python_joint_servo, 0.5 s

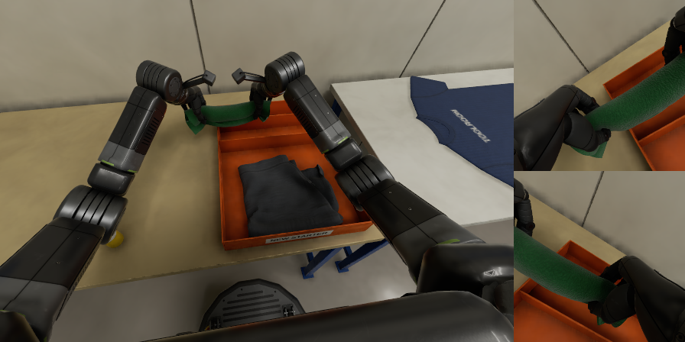R joints 56 11 -33 76 27 -79 31, 639 -85 144, 1 18 -98, 100 6 2, 17, tips 15 29 124, 21 61 126, 4 61 125, -13 56 122, -28 57 109. L joints 56 11 -34 76 27 -79 31, 639 81 144, 1 -17 -98, -100 6 -2, 12, tips 16 -30 125, 21 -58 126, 4 -57 126, -13 -52 122, -28 -53 109. Torso joints 305. Base. Head -8 52. Camera 84 -12 586, 58 -8 -81, -14 -99 0
right.servo_j([0.974, 0.196, -0.578, 1.331, 0.466, -1.383, 0.538])
right.gripper.move(0.017)
right.move_thumb(0.015, 0.029, 0.124)
right.move_index(0.021, 0.061, 0.126)
right.move_middle(0.004, 0.061, 0.125)
right.move_ring(-0.013, 0.056, 0.122)
right.move_little(-0.028, 0.057, 0.109)
left.servo_j([0.980, 0.197, -0.589, 1.326, 0.473, -1.384, 0.545])
left.gripper.move(0.012)
left.move_thumb(0.016, -0.030, 0.125)
left.move_index(0.021, -0.058, 0.126)
left.move_middle(0.004, -0.057, 0.126)
left.move_ring(-0.013, -0.052, 0.122)
left.move_little(-0.028, -0.053, 0.109)
torso.move(0.305)
base.move(0.000, 0.000, 0.000)
head.move(-0.140, 0.909)

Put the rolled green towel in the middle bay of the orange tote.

right.servo_j([0.974, 0.194, -0.580, 1.333, 0.464, -1.385, 0.540])
right.gripper.move(0.015)
right.move_thumb(0.015, 0.031, 0.124)
right.move_index(0.021, 0.060, 0.125)
right.move_little(-0.027, 0.057, 0.109)
left.servo_j([0.979, 0.199, -0.587, 1.328, 0.476, -1.384, 0.543])
left.gripper.move(0.000)
left.move_thumb(0.015, -0.033, 0.124)
left.move_index(0.021, -0.056, 0.126)
left.move_middle(0.004, -0.056, 0.125)
left.move_ring(-0.012, -0.050, 0.121)
left.move_little(-0.028, -0.054, 0.109)
base.move(0.002, -0.108, -0.001)
